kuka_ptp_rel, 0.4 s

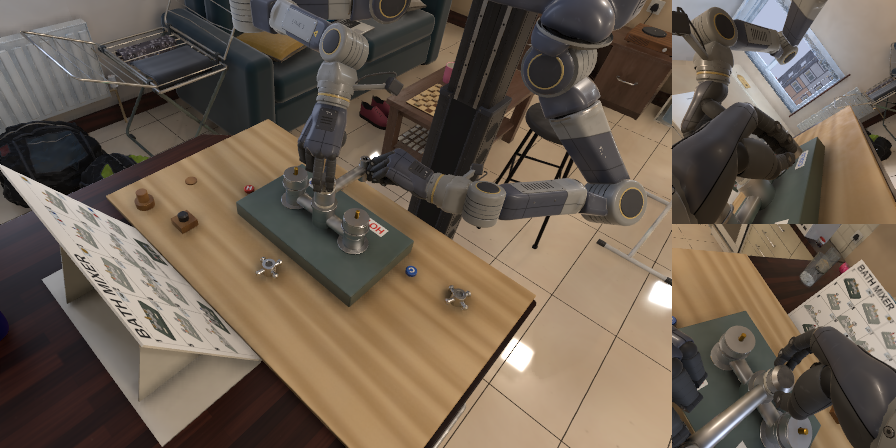R joints 28 87 -86 108 57 -71 56, 466 2 172, 1 2 -100, 88 47 2, 28, tips 8 25 123, 25 67 125, 6 70 125, -9 40 60, -21 40 54. L joints 87 43 -110 113 117 -49 -79, 345 28 125, 13 -70 -70, -12 69 -71, 0, tips 16 -42 124, 24 -52 125, 6 -50 125, -10 -41 61, -22 -40 55. Torso joints 650. Base. Camera 938 414 713, -53 -43 -73, -68 73 7

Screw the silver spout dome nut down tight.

R: PTP_REL {A1 -6.23, A2 0.72, A3 -0.73, A4 -0.69, A5 -4.88, A6 -11.50, A7 18.41}
R: GRIP(12.2)
R: SET_thumb({thumb_x 2.9, thumb_y 0.8, thumb_z -1.4})
R: SET_ring({ring_x -0.9, ring_y 0.9, ring_z -1.6})
R: SET_little({little_x -0.9, little_y 0.6, little_z -2.6})
L: PTP_REL {A1 0.13, A2 -0.10, A3 -0.18, A4 -0.13, A5 0.01, A6 -0.05, A7 -0.24}
L: GRIP(0.5)
SET_torso({t1 1.2})
